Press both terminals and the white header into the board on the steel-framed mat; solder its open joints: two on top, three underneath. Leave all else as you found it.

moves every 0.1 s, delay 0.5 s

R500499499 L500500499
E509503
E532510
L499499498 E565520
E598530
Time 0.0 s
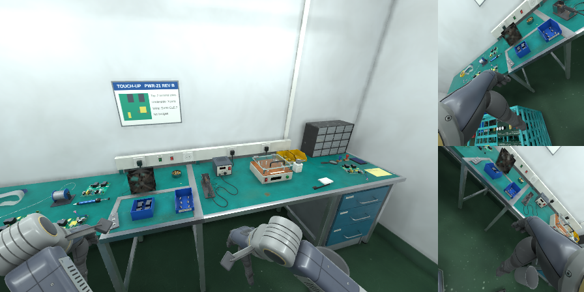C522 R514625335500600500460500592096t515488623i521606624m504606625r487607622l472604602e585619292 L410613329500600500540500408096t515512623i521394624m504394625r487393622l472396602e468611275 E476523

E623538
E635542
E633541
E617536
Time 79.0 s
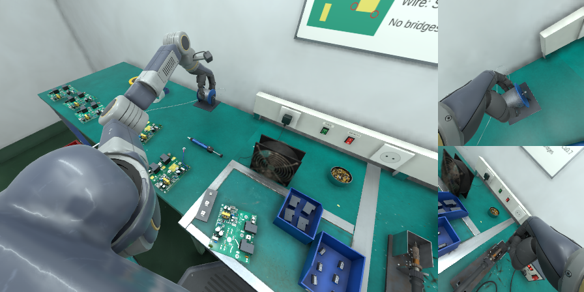C548 R615593264504598520518480596000t521544580i517546624m506543574r490540566l478539560e595611186 L486600421506598484446490416041t514483624i523426625m505426625r490457556l478459552e435571341 E535548

R486499501501493500500 L507478489500499505500
R478499503501489500500 L510471485501499506500
R472498504501486501500 L510470484500498508500
R468498505501484501500 L511470484500498508500
R467498506502484500500 L512470484500498507500e508478504
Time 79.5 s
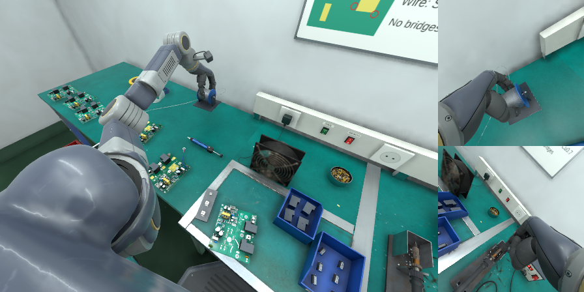C548 R614593264504598520517480597000t521544580i517546624m506543574r490540566l478539560e595611186 L486599420505599484447489416041t514483624i523426625m505426625r490457556l478459552e435570341 E535548

R466498506502484500500 L512470484500497507500e510476504
R466497506501483501500e502500505 L513470483500497507500e512478504
R466498506501483501500e506498510 L514472483499497506500e513479503
R467498506501484501500 L514473483499496506500
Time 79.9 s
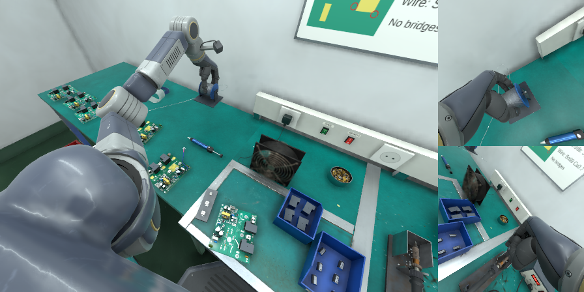C548 R602592267499598521497479598000t521544580i517546624m506543574r490540566l478539560e596611189 L491588414495599484450484415041t514483624i523426625m505426625r490457556l478459552e437563343 E535548

R468498506502484501500 L514473483499496506500
R470497506502485501500 L514473483500496506500
R473498504501487501500 L511478486500497505500
R477498503501489500500 L508483489500498503500
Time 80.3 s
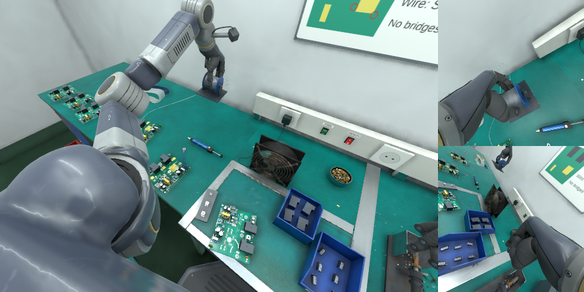C548 R587592270493597522473477593000t521544580i517546624m506543574r490540566l478539560e597612193 L496577408486598483456479413041t514483624i523426625m505426625r490457556l478459552e440555344 E535548

R483499502501492500500 L504490494
R489499501501494500500
R495499500
R498499499
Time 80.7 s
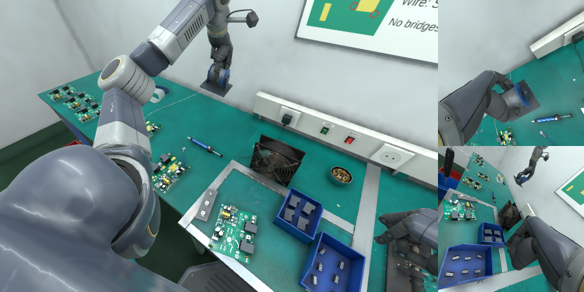C548 R575590273488597522455475586000t521544580i517546624m506543574r490540566l478539560e599611197 L501568401480596482463475411041t514483624i523426625m505426625r490457556l478459552e445548345 E535548

hold
hold
hold
L500496498t503458485m500521493l500499499
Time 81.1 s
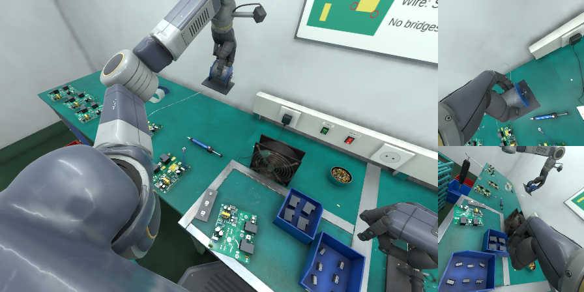C548 R568590275486597522445474580000t521544580i517546624m506543574r490540566l478539560e601610201 L502566400478596481464474410041t514483624i523426625m505426625r490457556l478459552e448546345 E535548

R501500498 L500496498500500501500
hold
hold
hold
R500499498
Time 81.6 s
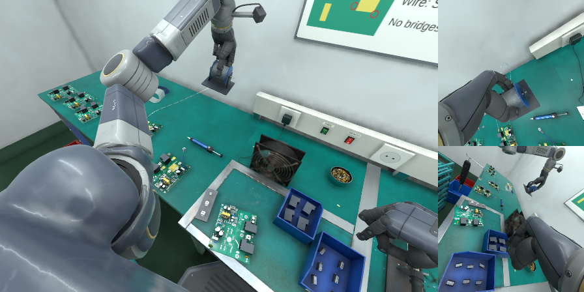C548 R568590275486597522446474580000t521544580i517546624m506543574r490540566l478539560e600610202 L502566400479596481464474410041t514483624i523426625m506426625r490457556l478459551e448546345 E535548

hold
R500497498 L500493498
R500493498e501491499 L500489498e502490500
R500488498e500486498 L500484498e501484500
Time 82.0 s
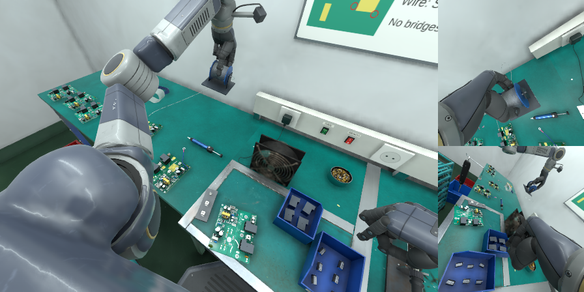C548 R569590274486597522446474580000t521544580i517546624m506543574r490540566l478539560e600611201 L502566400478596481464474410041t513482624i524426625m506426626r490457556l478458551e448545345 E535548

R500483498e500482500 L500479498t506458485m499522491e502480500
R500478498e503479502 L500475498e504478500
R500474499e505475503 L500472498e505477500
R500476499e503476502 L500473498e504477500
R500479498e500479501 L501475498e503478500
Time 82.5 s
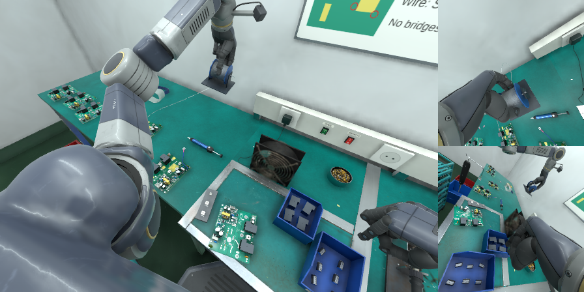C548 R569590274486597522446474580000t521544580i517546624m506543574r490540566l478539560e601609201 L502566400478596481464474410041t513482624i524426625m506426626r490457556l478458551e448544345 E535548

R500480498e499481501 L500476498e503478500
R500479498e500480501 L500476498e503478500
R500480498e500480500 L500477498e503479500
R500480498e500480500 L500476498e503479500
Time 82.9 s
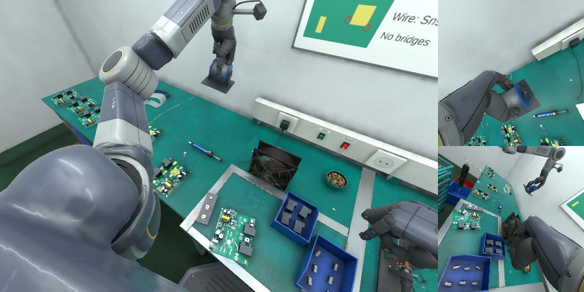C548 R569588275486597522446474580000t521544580i517546624m506543574r490540566l478539560e602607201 L502564400478596481464474410041t514482624i523426625m506426626r490457556l478458551e448543345 E535548

R500481498e499481501 L500477498e503479500
R499480498e500480501 L500476498e503479500
R499480498e500481501 L500477498e503479500
R500480498e500480501 L501477498e503479500
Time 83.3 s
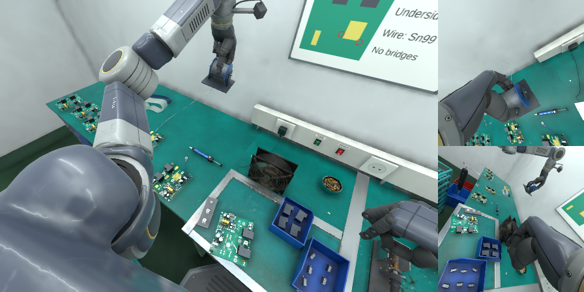C548 R569588274486597522446474580000t521544580i517546624m506543574r490540566l478539560e602607201 L502564400478596481464474410041t514482624i523426625m506426626r490457556l478458551e448543345 E535548

R500480498e500480501 L500477498e503479500
R500480498e500480501 L500476498e503479500
R500481498e499481500 L500477497e503479500
R500480498e500480501 L500476497e503479500
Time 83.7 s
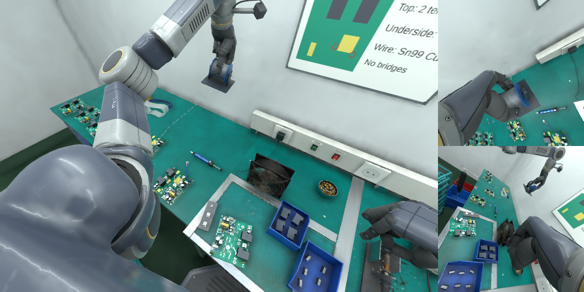C548 R569588274486597522446474580000t521544580i517546624m506543574r490540566l478539560e602609201 L502564400478596481464474410041t514482624i523426625m506426626r490457556l478458551e448544344 E535548

R500480498e500480501 L500477498e503479500
R500480498e500481501 L500478498e503479500
R500482498e498482500 L500479498e503480500
R500485498e495485499 L500482498e501482501
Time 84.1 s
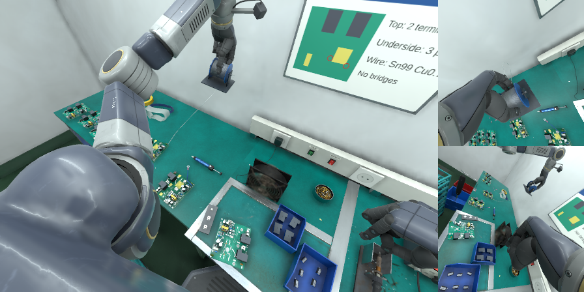C548 R569588274486597522446474580000t521544580i517546624m506543574r490540566l478539560e602609201 L502564400478596481464474410041t514482624i523426625m506426626r490457556l478458551e448544344 E535548

R500490498e495490499 L500487498e501487501
hold
hold
R500499498 L501495498
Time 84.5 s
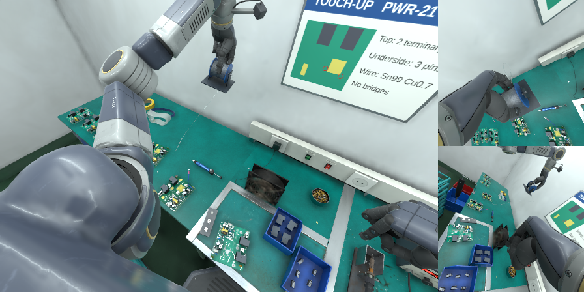C548 R569589274486597522446474580000t521544580i517546624m506543574r490540566l478539560e602608201 L502564400478596481464474410041t514482624i523426625m506426626r490457556l478458551e448543344 E535548

hold
hold
hold
hold
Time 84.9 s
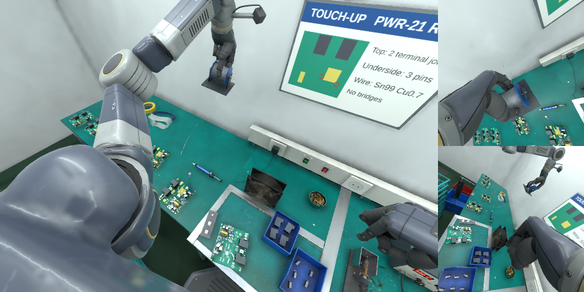C548 R569591274486597522446474580000t521544580i517546624m506543574r490540566l478539560e600611201 L502566400478596481464474410041t514482624i523426625m506426626r490457556l478458551e447545345 E535548

R499498498 L499494498
R500494498e501493501 L500490498e503493500
R500487498e500487501 L500484498e503486500
R500482498e500482501 L500479497e503480500
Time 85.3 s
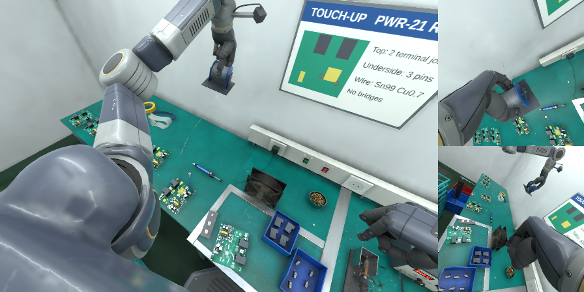C548 R569590274486597522446474580000t521544580i517546624m506543574r490540566l478539560e600610201 L502566400478596481464474410041t514482624i523426625m506426626r490457556l478458551e447545345 E535548

R500477497e503478502 L500474497e504478500
R500474497e505475503 L500471498e506476500
R500477498e503477502 L501473498e505476500
R500480499e501480501 L501476498e504478500
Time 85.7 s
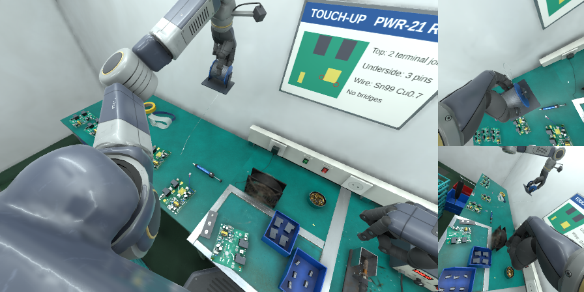C548 R569590274486597522446474580000t521544580i517546624m506543574r490540566l478539560e601610201 L502566400478596481464474410041t514482624i523426625m506426626r490457556l478458551e447545344 E535548

R500480498e500480501 L500477498e503479500
R500479498e501479501 L500476497e503479500
R499480497e500480501 L500477497e503479500
R499480497e500481501 L500476497e503479500
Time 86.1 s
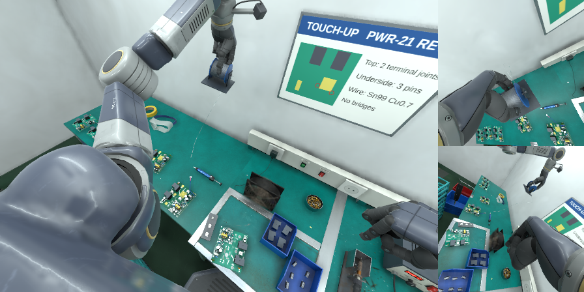C548 R569588274486597522446474580000t521544580i517546624m506543574r490540566l478539560e602609201 L502564400478596481464474410041t514482624i523426625m506426626r490457556l478458551e448544344 E535548

R500481498e499481501 L500477498e503479500
R500481498e499480501 L500477498e503479501
R500479498e500479501 L500476498e503479500
R500478498e501478501 L500475497e503478500
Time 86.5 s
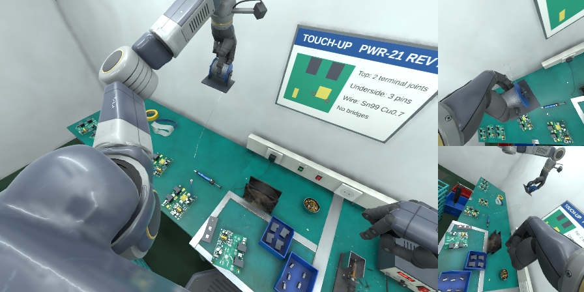C548 R569588274486597522446474580000t521544580i517546624m506543574r490540566l478539560e602608201 L502564400478596481464474410041t514482624i523426625m506426626r490457556l478458551e448544344 E535548

R500479497e500479501 L500476497e503478500
R500480497e500480501 L500476497e503478500
R500480498e500480501 L500476498e504479500
R500482498e498482500 L500479498e503480501
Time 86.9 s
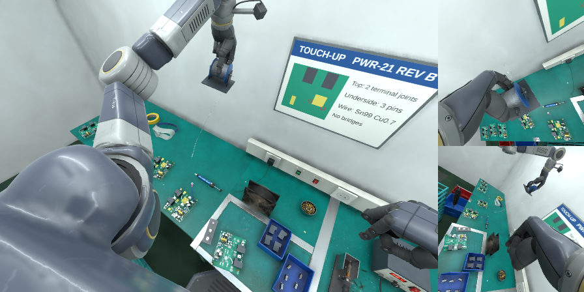C548 R569589274486597522446474580000t521544580i517546624m506543574r490540566l478539560e602609201 L502564400478596481464474410041t514482624i523426625m506426626r490457556l478458551e448544344 E535548

R500487498e494487499 L500484497e501484501
L500491497e501492500
R499498497 Le502498500
L500496498
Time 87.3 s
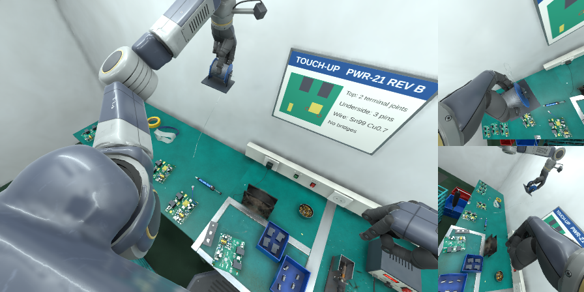C548 R569589274486597522446474580000t521544580i517546624m506543574r490540566l478539560e602610201 L502564400478596481464474410041t514482624i523426625m506426626r490457556l478458551e448545344 E535548

hold
hold
hold
hold
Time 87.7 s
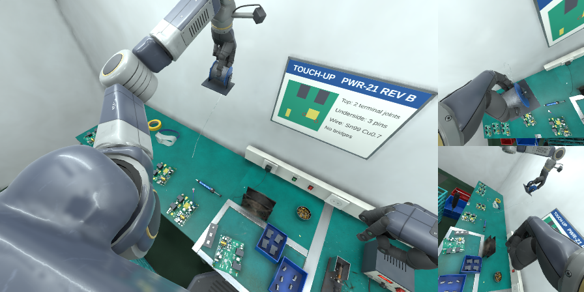C548 R569591274486597522446474580000t521544580i517546624m506543574r490540566l478539560e600611201 L502566400478596481464474410041t514482624i523426625m506426626r490457556l478458551e447545345 E535548

hold
hold
hold
hold
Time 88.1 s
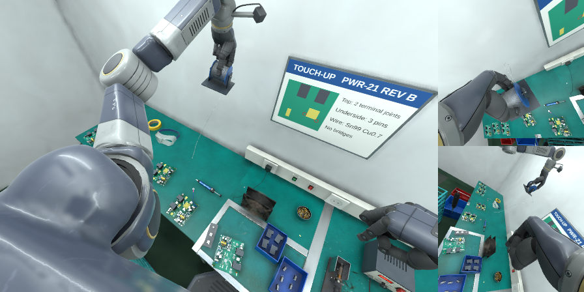C548 R569590274486597522446474580000t521544580i517546624m506543574r490540566l478539560e600610200 L502566400478596481464474410041t514482624i523426625m506426626r490457556l478458551e447545344 E535548

hold
hold
hold
hold
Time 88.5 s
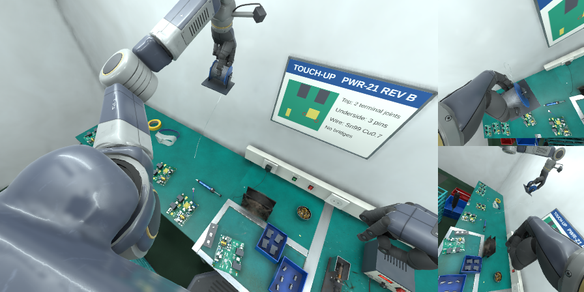C548 R569590274486597522446474580000t521544580i517546624m506543574r490540566l478539560e600610200 L502566400478596481464474410041t514482624i523426625m506426626r490457556l478458551e447545344 E535548

hold
hold
hold
hold
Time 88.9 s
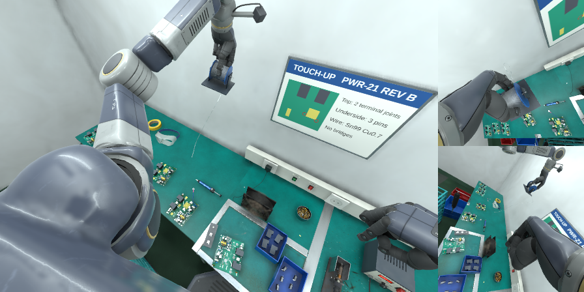C548 R569590274486597522446474580000t521544580i517546624m506543574r490540566l478539560e600610200 L502566400478596481464474410041t514482624i523426625m506426626r490457556l478458551e447545344 E535548

R503508496499500500500 L505496490501498499500
R506518495497500499500 L510497481501496497500
R510529492496501498500 L514498474501494496500
R514537490495501497500e474518486 L516498471501493495500
R516542490495501496500e476513479 L518498470502493495500
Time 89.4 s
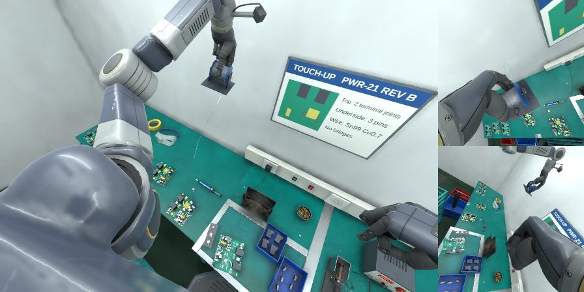C548 R569590274486597522446474580000t521544580i517546624m506543574r490540566l478539560e600610200 L502566400478596481464474410041t514482624i523426625m506426626r490457556l478458551e447545344 E535548

R516544490494501495500e476511480 L517497471502494496500e498497499
R515544490494501496500e474513488 L518498472501494496500e497491498
R514541491495501496500e474513493 L518498473501493495500e501493499
R512535492496501496500 L518498473501493496500e504495500
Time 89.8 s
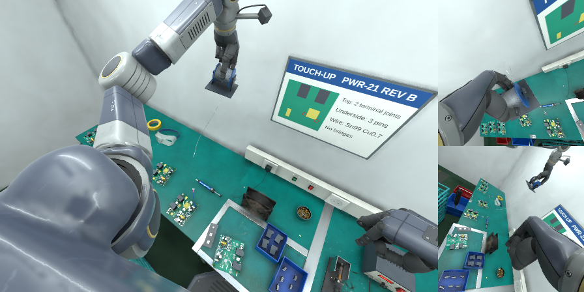C548 R572600272488598517446479581000t521544580i517546624m506543574r490540566l478539560e592617196 L507566392484597481469477408041t514482624i523426626m506426626r490457556l478458551e446548344 E535548

R510528493496500497500 L519498473501494496500e505494500
R508521494497500498500 L520498473501494496500e508496501
R506514495498501498500 L520497473502494496500e512497502
R502507497 L520496473502494497500e517498503
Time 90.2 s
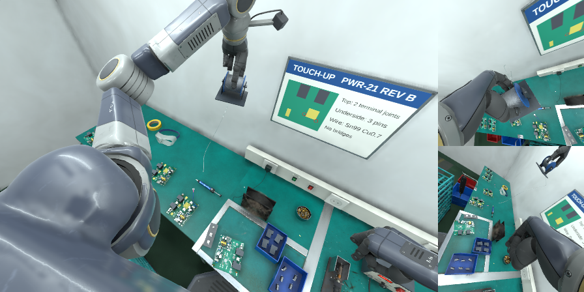C548 R579620269493599509446489584000t521544580i517546624m506543574r490540566l478539560e579623190 L515567381493598482477481405041t514483624i523426626m506426626r490457556l478458551e444547344 E535548

L520497474502494497500e516492501
L521497475501494497500e517489500
L522497475501494497500e521493501
L522497475502494497500e522491500
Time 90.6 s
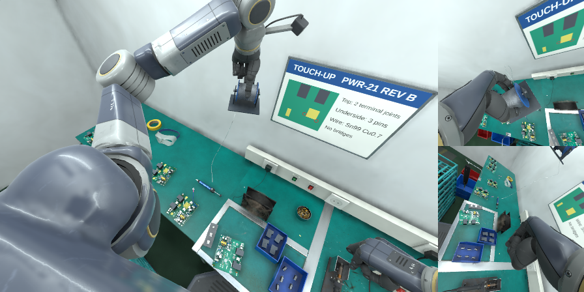C548 R583631267497600503446496584000t521544580i517546624m506543574r490540566l478539560e573625189 L523568369501599484485484402041t514483624i523426626m506426626r490457556l478458551e448545345 E535548

L522497476502494497500e522487498
L521497476502494497500e523490498
L521497476502494497500e525488496
L521497476502494498500e526487495
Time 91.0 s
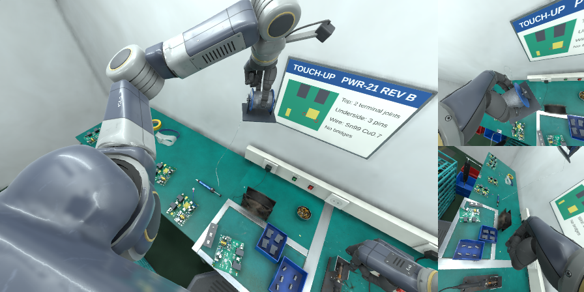C548 R584632266498600503447496585000t521544580i517546624m506543574r490540566l478539560e573626189 L533568359507599487494487401041t514483624i523426626m506426626r490457556l478458551e455542345 E535548

L521497476502494497500e528490494
L521497476502494497500e529495494
L521497476501494497500e531497493
L521497477501494497500e530496492
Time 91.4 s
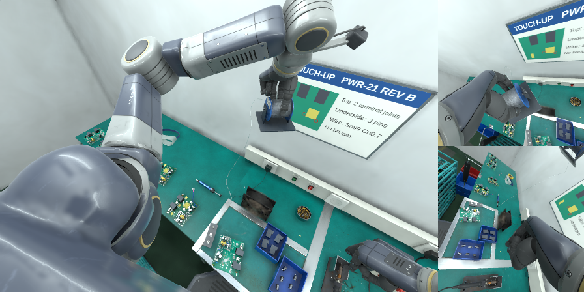C548 R584633266498600503447496585000t521544580i517546624m506543574r490540566l478539560e572626189 L543569349513599491502490400041t514483624i523426626m506426626r490457556l478458551e465538344 E535548

L519497478502494497500e528497491
L514497482502496498500e523497491
L510497487501497499500e516498493
L504496493e508500497
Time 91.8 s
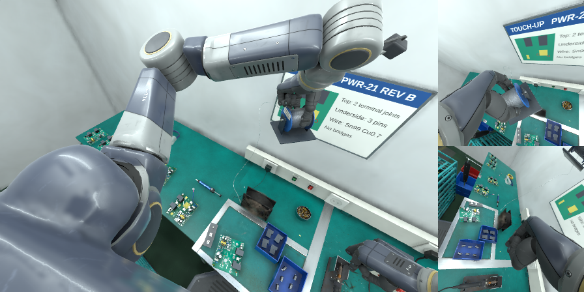C548 R584632267498600503447496585000t521544580i517546624m506543574r490540566l478539560e572626189 L553569339518598495511493401041t514483624i523426626m506426626r490457556l478458551e478535342 E535548

Le502499499
hold
hold
hold
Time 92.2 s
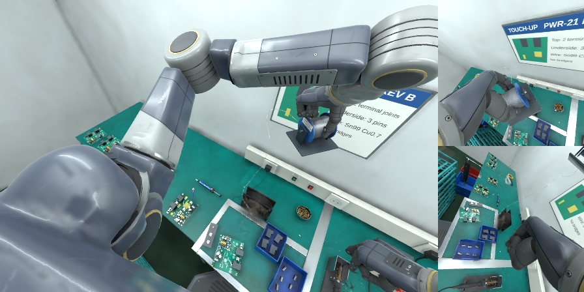C548 R584633267498600503447496585000t521544580i517546624m506543574r490540566l478539560e572626189 L561569331521598499518495402041t514483624i523426626m506426626r490457556l478458551e487534338 E535548

hold
hold
hold
R498499499 L497497499
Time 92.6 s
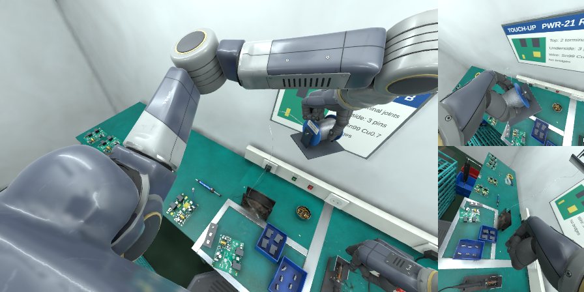C548 R584633267498600503447496585000t521544580i517546624m506543574r490540566l478539560e572626189 L562569330522598499519494402041t514483624i523426626m506426626r490457556l478458551e488534338 E535548

R497499499 L496497499
L496497499
hold
hold
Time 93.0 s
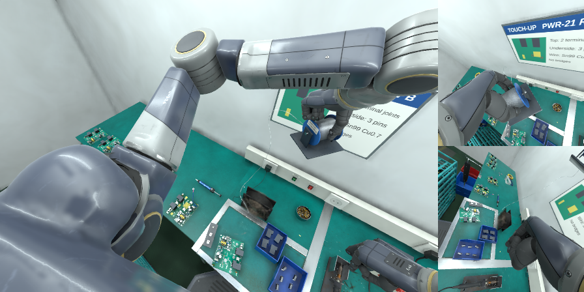C548 R584633267498600503447496585000t521544580i517546624m506543574r490540566l478539560e572626189 L562569330522598499519494402041t514483624i523426626m506426626r490457556l478458551e488534338 E535548

hold
hold
hold
hold
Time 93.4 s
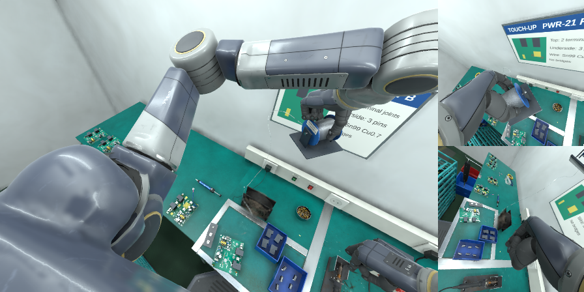C548 R583633267498600503447496585000t521544580i517546624m506543574r490540566l478539560e572626189 L562569330521598499519494402041t514483624i523426626m506426626r490457556l478458551e488534338 E535548

hold
hold
hold
hold
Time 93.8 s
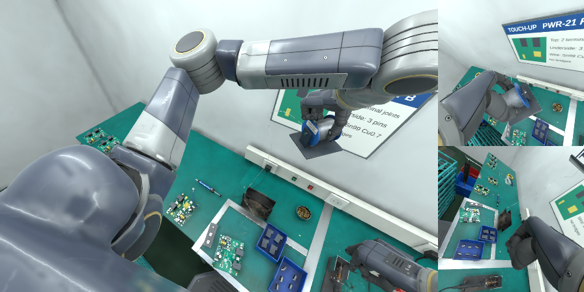C548 R583633267498600503447496585000t521544580i517546624m506543574r490540566l478539560e572626189 L562569330521598499519494402041t514483624i523426626m506426626r490457556l478458551e488534338 E535548

L495496492502500498500
L492496485503501497500
L491495480503502496500
L492494479503502496500
L496495479503501497500e505495496
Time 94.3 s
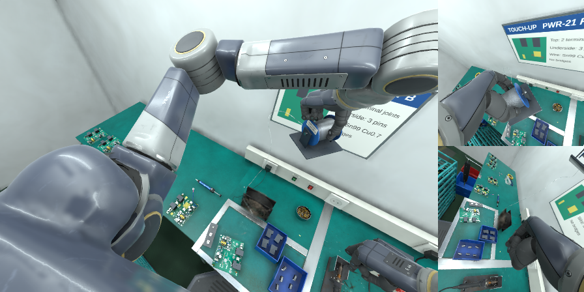C548 R583633267498600503447496585000t521544580i517546624m506543574r490540566l478539560e572626189 L562569330521598499519494402041t514483624i523426626m506426626r490457556l478458551e488534338 E535548

L500496479502501498500e509495494
L504497482502500498500e511497494
L507498485502500498500e512496493
L509498487e513497493
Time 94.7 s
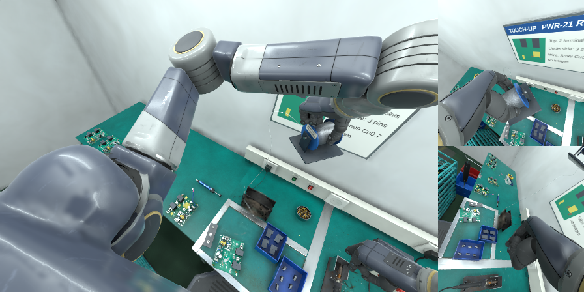C548 R583633266498600503447496585000t521544580i517546624m506543574r490540566l478539560e572626189 L560569324526596502517497402041t514483624i523426626m506426626r490457556l478458551e488534338 E535548

L510498489500500499500e514499492
L510498490500499499500e513500492
L511498490e513498491
L511497490500499499500t507458485i498522494m500522491
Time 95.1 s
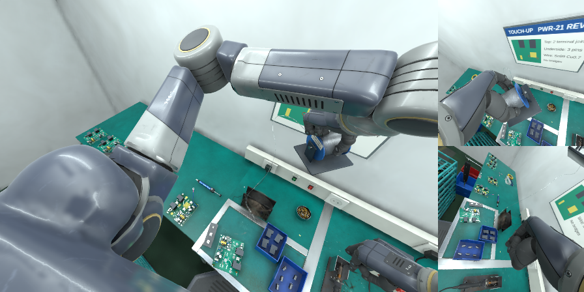C548 R583632267498600503447496585000t521544580i517546624m506543574r490540566l478539560e572626190 L561569317530595506517501401041t514483624i523426626m505426626r490457556l478458551e493532335 E535548

L511497490
L511498490501500499500
L510498490501500499500
L509498491501499499500
